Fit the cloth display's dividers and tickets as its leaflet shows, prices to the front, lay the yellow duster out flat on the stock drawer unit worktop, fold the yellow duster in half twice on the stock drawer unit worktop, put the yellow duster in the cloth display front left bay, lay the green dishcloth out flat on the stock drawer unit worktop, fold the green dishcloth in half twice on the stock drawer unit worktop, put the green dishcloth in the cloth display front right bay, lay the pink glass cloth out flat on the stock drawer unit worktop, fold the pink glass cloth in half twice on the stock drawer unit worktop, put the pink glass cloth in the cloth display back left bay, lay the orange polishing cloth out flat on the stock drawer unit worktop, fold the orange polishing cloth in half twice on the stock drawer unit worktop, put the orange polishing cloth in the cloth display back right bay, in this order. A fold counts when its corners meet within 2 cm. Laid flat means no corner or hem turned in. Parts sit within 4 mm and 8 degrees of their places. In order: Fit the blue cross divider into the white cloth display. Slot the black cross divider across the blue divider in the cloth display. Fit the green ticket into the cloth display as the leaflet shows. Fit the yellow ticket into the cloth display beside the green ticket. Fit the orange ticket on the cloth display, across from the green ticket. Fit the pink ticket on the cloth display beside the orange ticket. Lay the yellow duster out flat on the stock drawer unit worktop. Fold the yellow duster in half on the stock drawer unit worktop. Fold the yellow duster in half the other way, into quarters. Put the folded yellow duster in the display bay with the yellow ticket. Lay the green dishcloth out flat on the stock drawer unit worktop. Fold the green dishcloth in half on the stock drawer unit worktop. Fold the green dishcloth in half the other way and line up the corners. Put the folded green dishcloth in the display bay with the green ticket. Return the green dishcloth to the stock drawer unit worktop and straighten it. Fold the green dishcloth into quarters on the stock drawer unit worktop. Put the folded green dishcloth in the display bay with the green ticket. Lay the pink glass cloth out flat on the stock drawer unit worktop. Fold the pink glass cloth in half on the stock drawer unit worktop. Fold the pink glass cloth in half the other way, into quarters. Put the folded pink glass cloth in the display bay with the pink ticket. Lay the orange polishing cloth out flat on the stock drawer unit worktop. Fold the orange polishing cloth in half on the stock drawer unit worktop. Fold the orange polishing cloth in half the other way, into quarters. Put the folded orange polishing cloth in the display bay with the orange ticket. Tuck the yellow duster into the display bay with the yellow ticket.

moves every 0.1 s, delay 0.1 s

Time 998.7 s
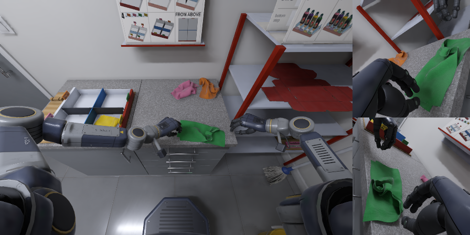C552 R573636337468593520421463548012t515533624i524560626m506560626r490540566l478539559e617599240 L500641336530591527433541438005t515463624i524443625m506443625r490460566l479461559e397571296 E500552

hold
hold
hold
R495499499498499497500t500499500i500501500m500501500
R490498500497497494500t500497500i500503500m500503500
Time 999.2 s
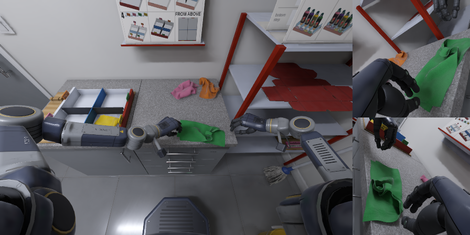C552 R573636337469593520421463548012t515533624i524560626m506561626r490540566l478539559e618598241 L500641336530591527433541438005t515463624i524443625m506443625r490460566l479461559e397571296 E500552

R484497501496494491500
R480497501495493489500t500497500i500503500m500503500
R479497501494493488500t500497500i500503500m500503500
R479497501494493488500t500497500i500503500m500503500e507474533
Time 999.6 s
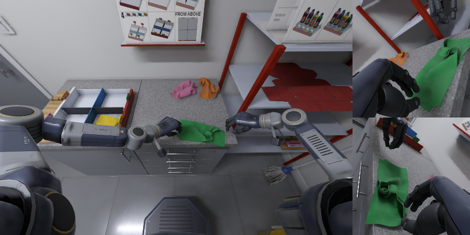C552 R567636337479597512413476544018t515530624i524563626m506564626r490540566l478539559e620592248 L500641336530591527432541438005t515463624i524443625m506443625r490460566l479461559e397571296 E500552

R479498501494493488500t500496500i500504500m500504500e505473536
R478498501495493487500
R477502501495493487500t500497500i500503500m500503500
R475506501496493487500t500497500i500503500m500502500 L499499499
